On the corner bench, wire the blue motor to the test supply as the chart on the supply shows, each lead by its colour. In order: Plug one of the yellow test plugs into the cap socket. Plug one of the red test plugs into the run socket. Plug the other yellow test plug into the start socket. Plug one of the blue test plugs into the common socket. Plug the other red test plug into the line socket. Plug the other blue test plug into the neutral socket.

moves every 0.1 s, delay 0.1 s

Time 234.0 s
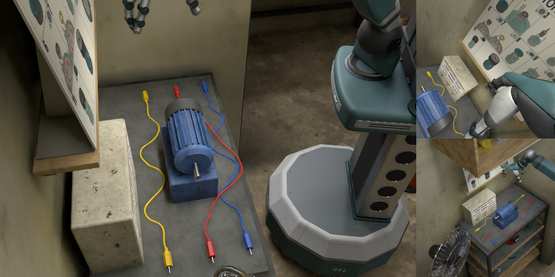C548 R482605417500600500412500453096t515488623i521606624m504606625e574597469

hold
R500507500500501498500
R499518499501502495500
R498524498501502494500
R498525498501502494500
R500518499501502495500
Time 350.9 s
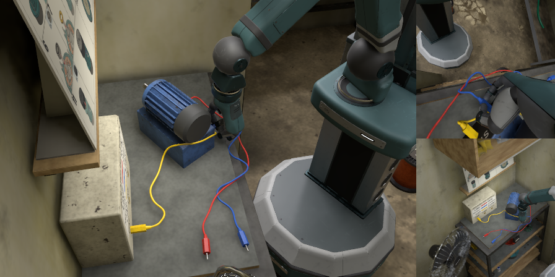C548 R504687426448577537553563443002t518533607i519556609m507545562e582585455

R500498498t502522484i506475476
R500498498500500500500
hold
hold
R501498499499498503500
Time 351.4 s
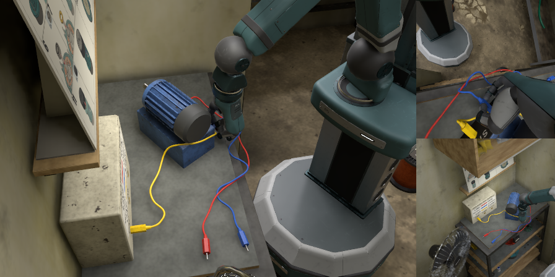C548 R504687426448577537553563443002t518534607i519556609m507545562e582585455

R502497499498497505500
R501497498498498505500
R499497496
R497497495499499501500
R496497494
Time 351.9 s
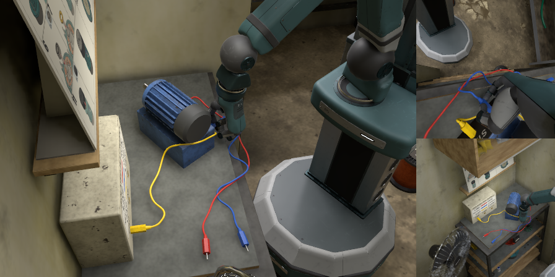C548 R504687425443575534551564443002t518534608i519556609m507545562e585584456

R495497494
R494497493
hold
hold
hold
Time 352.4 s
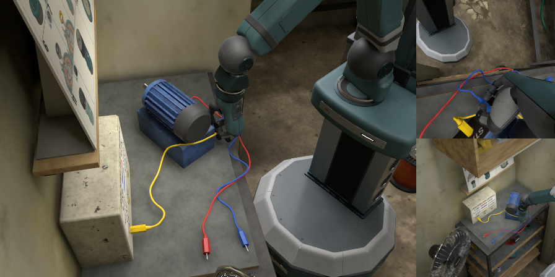C548 R503686424443575533552564443002t520533608i519556609m507545562e584584455

hold
hold
hold
R497498497498498504500
R497499497497497507500
R498499497497496508500
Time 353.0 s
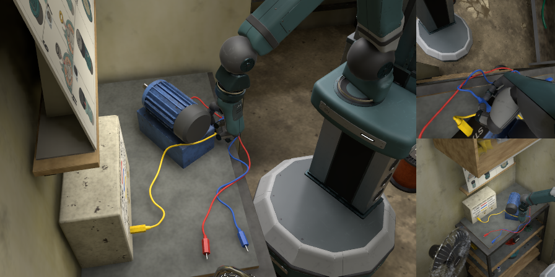C548 R503687424439573531550565443002t520533608i519556608m507545562e585584456

R498499497497496508500
R496498496
R495497494499499503500
R493497493
R492497493t501524482i506475479
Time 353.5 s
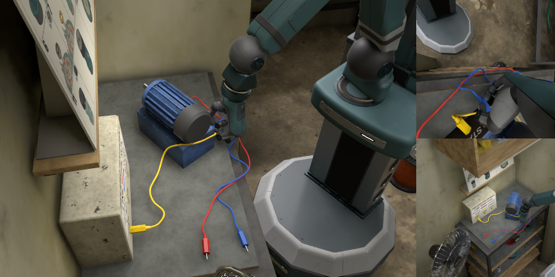C548 R502687423434570527548567444002t521533607i519556608m507545562e588583457

hold
hold
hold
R494498496499497504500
R495498496499494506500
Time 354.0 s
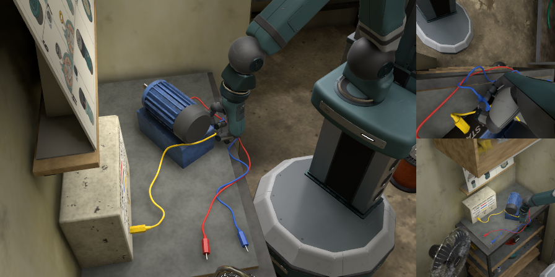C548 R502687423433570526548567444001t522534607i519556609m507545562e587583457

R495498496499492507500
R494498497500492506500
R493498496500495505500
R492497494499498503500
R491497493
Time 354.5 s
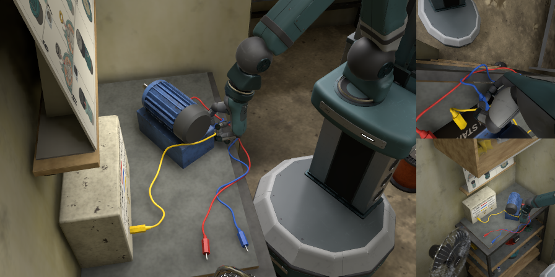C548 R501687422425564518549571450001t524535606i519556609m507545562e590583458

R490497493
R490497493
hold
R492497495t497525483i507472477
hold
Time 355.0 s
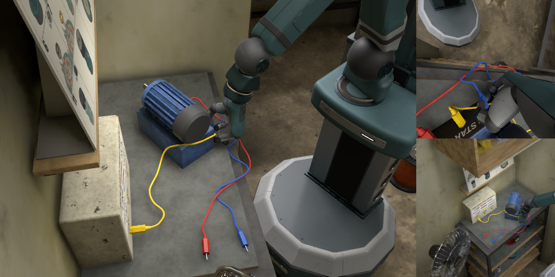C548 R500686421425564517549571450001t525535605i519556609m507545562e589583458

hold
hold
hold
hold
hold
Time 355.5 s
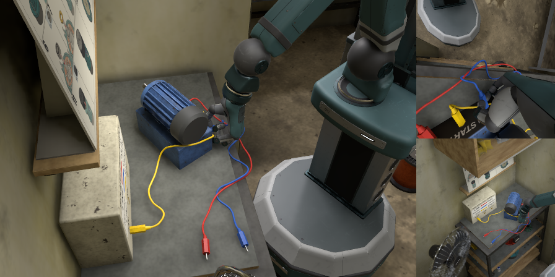C548 R500686420425563517549572450000t525536606i518557609m507545562e588583457

hold
hold
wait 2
R500499501
R503499503
R503499503
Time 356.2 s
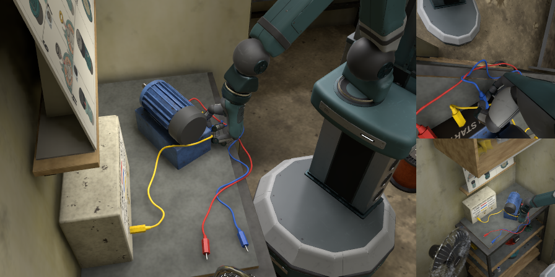C548 R499686421424563517548572449000t524536606i518557610m507545562e588583457

Ri508471474
hold
R501499500
Rt499519487i506476482
Rt499507496i502491495
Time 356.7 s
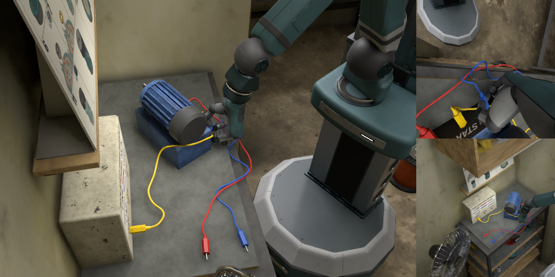C548 R500686421424563518548572449000t523536606i518557610m507545562e589583458

Rt500499500i500501500
Rt500497500i500503500
Rt500495500i499505500
Rt496489500i498511497m500499505
Rt495491500i499509497m500499506
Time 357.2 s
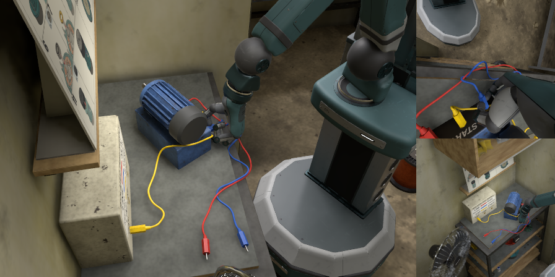C548 R500686421424563517548572449007t523531606i518561610m507545563e589583458

Rt496498500i500505498m500500506
Rt497502500i500500499m500500506
Rm500500505
Ri500499500m500499504
hold
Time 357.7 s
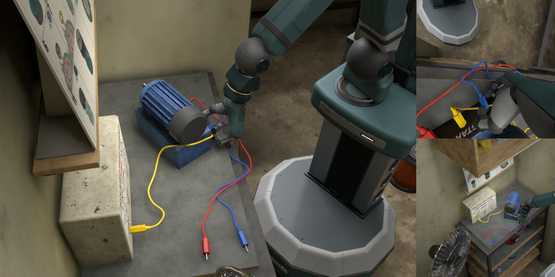C548 R500686421424563517548572449014t518527606i517567607m507544572e589583458

Rt500501500
Rt500499500
R501500501500502498500t500499500
R502500503500505497500
R502500504500507495500
R502501505500508495500
R502501504500507495500
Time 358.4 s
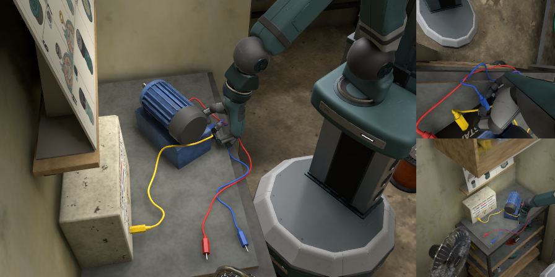C548 R501686422428566522548570446014t517526606i517567608m507543574e589583458

R502501503500505497500
R501500502500503498500
hold
hold
hold
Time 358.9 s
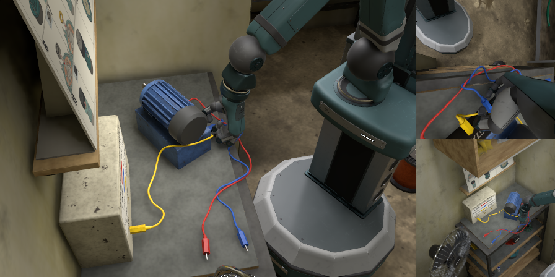C548 R502687424434570527547567442014t517526606i517567608m507543574e588583457

Rt500505500i500495500
hold
Ri500495500
Rt500502500i500495500
Rt500502500i500495500
Rt500502500i500495500
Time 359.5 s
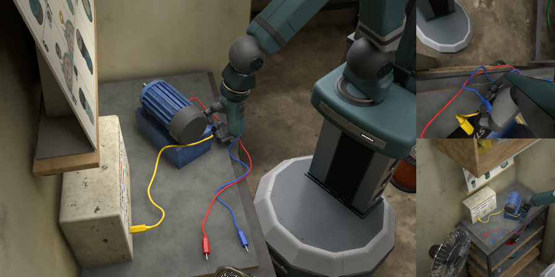C548 R502687424434570527547567442006t517531606i518561608m507543574e588583457

Rt500503500i501495500
Rt500499499i500499499
Rt501501499i501498498m500500499
Rt501502498i501497497m500500497
Rt501504499
